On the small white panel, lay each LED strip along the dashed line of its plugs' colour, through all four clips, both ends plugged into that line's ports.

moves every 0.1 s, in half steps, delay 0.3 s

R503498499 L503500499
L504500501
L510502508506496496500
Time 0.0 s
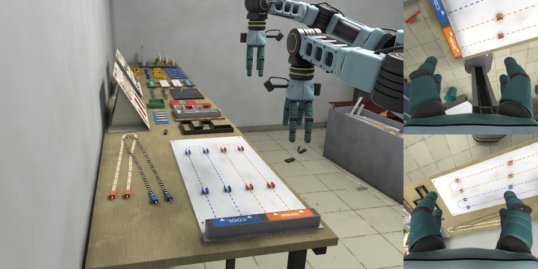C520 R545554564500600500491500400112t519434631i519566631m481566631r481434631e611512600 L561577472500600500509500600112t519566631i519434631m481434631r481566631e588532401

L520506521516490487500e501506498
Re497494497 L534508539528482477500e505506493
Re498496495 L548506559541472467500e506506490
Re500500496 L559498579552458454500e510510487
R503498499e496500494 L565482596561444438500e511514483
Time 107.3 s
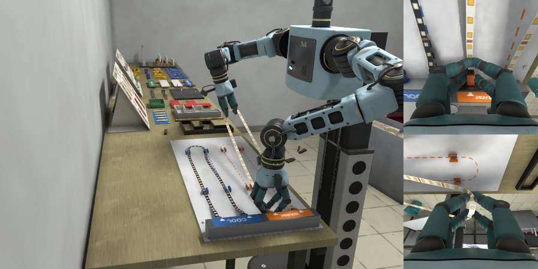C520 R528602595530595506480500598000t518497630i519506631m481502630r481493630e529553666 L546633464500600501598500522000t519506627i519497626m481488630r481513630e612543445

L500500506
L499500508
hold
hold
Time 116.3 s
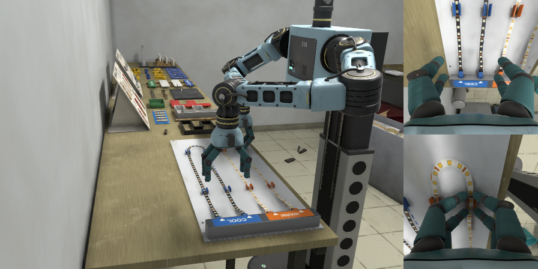C520 R539633586500600500598500521007t518488631i519511631m481514631r481489631e537572662 L516609473500600500598500521093t519555631i519446632m481446631r481555632e589547449

Rt500505498i500494498m500492498r500507497
Rt500514492i500479488m500477489r500522488
R504504501t500524484i500465474m500463477r500534475
R501510503t500529479i500459464m500460469r500537467
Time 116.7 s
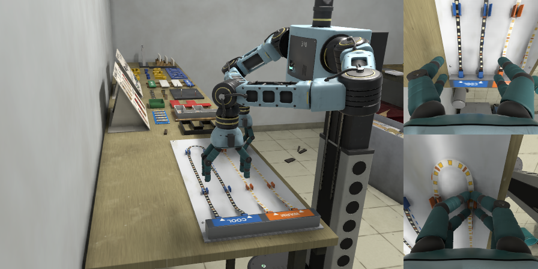C520 R538632586500600500598500521000t518494632i519507632m481515631r481493632e537572662 L516609473500600500598500521093t519555631i519446632m481446631r481555632e589547449

R502512501i500459464
R501514503
R505512504
hold
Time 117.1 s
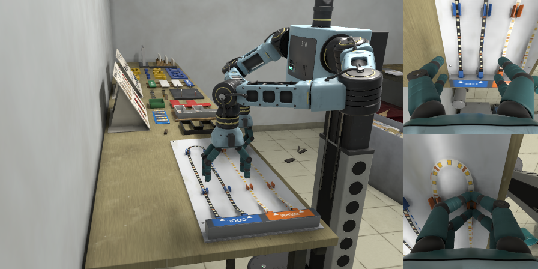C520 R539633586500600499598500521000t518496630i519505631m481507629r481498629e537572662 L516609473500600500598500521093t519555631i519446632m481446631r481555632e589547449

R500504504
R497502503t501527481i500460465m500463470r500536468 L501498503
R495502502t500518488i500469477m500471481r500527480
Rt500501497i500491493m500491495r500505495
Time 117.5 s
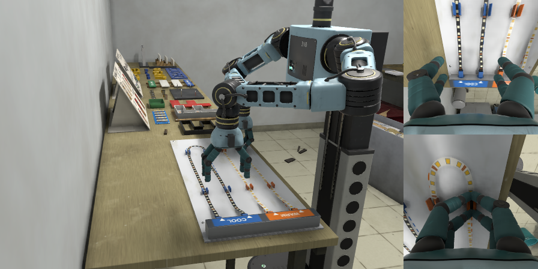C520 R539635586500600499598500521000t518496630i519505631m481507629r481498629e537573662 L516609473500600500598500521093t519555631i519446632m481446631r481555632e589547449

Rt500488501i500509500m500507501r500487502
Rt500488502i500512501m500509502r500484503
Rm500508502r500482503
Rt500495501i500509501m500506501r500481503
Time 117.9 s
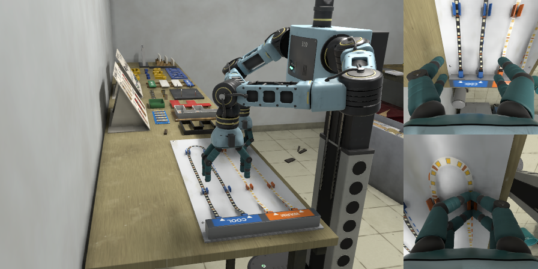C520 R538635585500600499598500521000t518494629i519505630m481508629r481497629e537573662 L517609473500600500598500521093t519555631i519446632m481446631r481555632e589547449

Rt500497501m500504501r500483503
R499500504t500494500i500505500m500504500r500481502
R500486504r500483502
R501468503t500492500i500504500m500505500r500482502
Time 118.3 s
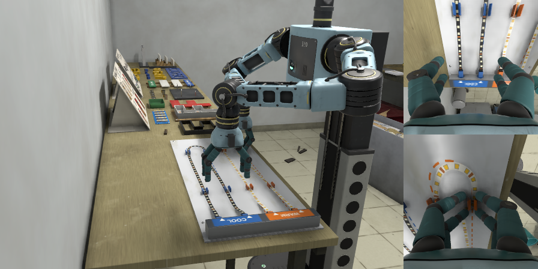C520 R538635585500600499598500521016t518484631i519517631m481516631r481487629e537573662 L517609473500600500598500521093t519555631i519446632m481446631r481555632e589547449

R505446493t500497500r500489502
R510432480t500498500i500503500m500504500r500502500
R512434475r500507500
R510446474r500508499
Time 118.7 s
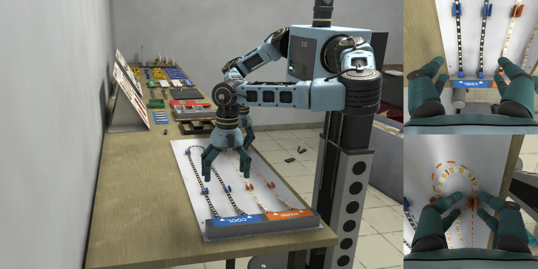C520 R538632586500600499598500521028t518477631i519521631m481520631r481470631e537572662 L516609473500600500598500521093t519555631i519446632m481446631r481555632e588547449

R507466483
hold
Rr500501500
hold
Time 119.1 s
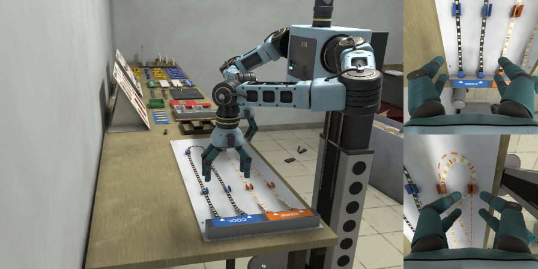C520 R539622582499600499598501521031t518476631i519523631m481523631r481474631e534571659 L516609473500600500598500521093t519555631i519446632m481446631r481555632e589547449

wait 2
R491506507t500502499i500497499m500496499r500503499
R478514513t500508497i500487496m500487496r500513496
R463522522t500504500i500496500m500495500r500505500
R453528527i500497501m500497501r500503501
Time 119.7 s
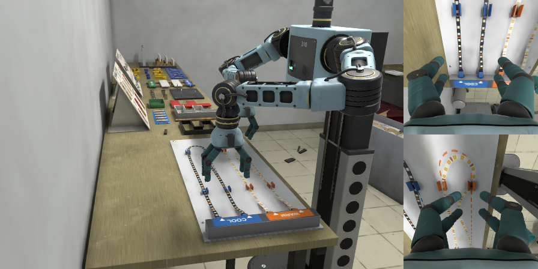C520 R540621581500600500598500521031t518476631i519523631m481524631r481476631e533571657 L516609473500600500598500521093t519555631i519446632m481446631r481555632e589547449

R455528528t500501502r500500502
R463524522t500504499i500493498m500493498r500506498
R477514515t500514495i500479491m500479491r500521491
Rt500504499i500494498m500493498r500507498
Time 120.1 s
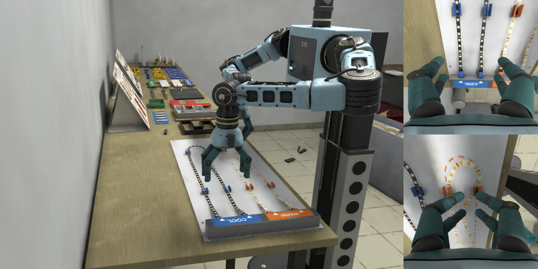C520 R535624583500600500598500521020t518481630i519517630m481517630r481483630e534570660 L516609473500600500598500521093t519555631i519446632m481446631r481555632e589547449

Rt500497502i500506503m500506503r500495503
Rt500498503i500505505m500503504r500496504
Rt500501502r500499503
Rt500504500m500497501r500503501
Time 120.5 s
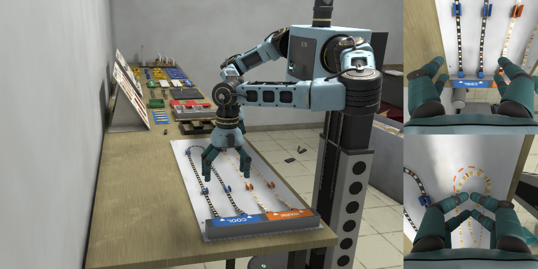C520 R530627586500600500598500521000t518490628i519505626m481506627r481493627e535569663 L516609473500600500598500521093t519555631i519446632m481446631r481555632e589547449

R502500501t500505500i500496500m500496500r500504500
Rt500505500i500495500m500495500r500505500
Rt500505500i500495500m500495500r500505500
R502502501i500497500m500498500r500502500
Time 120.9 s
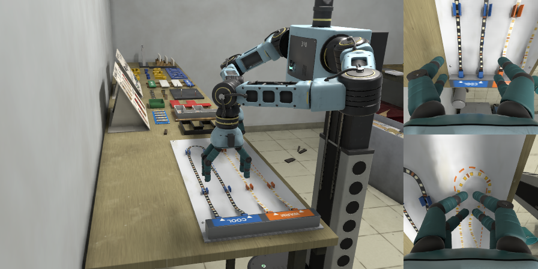C520 R530627586500600500598500521006t518488631i519511631m481510631r481489631e535569663 L516609473500600500598500521093t519555631i519446632m481446631r481555632e589547449

R501510503t500508496i500488494m500487494r500512494
R501520503t500518490i500473483m500472483r500528483
R501530503t500521487i500468478m500468478r500532478
R502534501t500514493i500478487m500477486r500523487e500506496
